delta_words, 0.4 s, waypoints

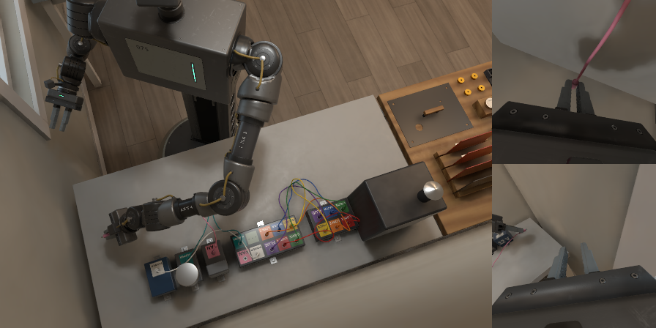R -628 1313 593, -26 34 -90, -96 1 28, 26. L -435 1399 233, -68 72 -14, 36 15 -92, 11. Base. Camera 1489, 2 94 33, 100 -2 0

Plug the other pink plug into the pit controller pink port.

R right 1 tipaway 0 L right 108 up 21 away 14 tipaway 23 ccw 36 tipleft 5 close 11
